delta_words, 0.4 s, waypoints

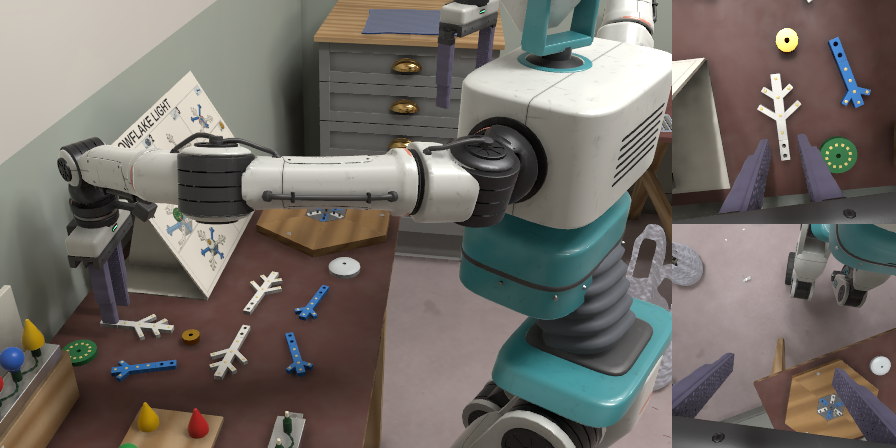R 238 457 1270, 0 100 0, -63 0 -77, 128. L -357 689 905, 0 100 1, -12 1 -99, 36. Base. Camera 1529, 0 51 86, 100 0 0

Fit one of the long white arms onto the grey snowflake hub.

L left 1 down 27 away 1 cw 1 B500500500
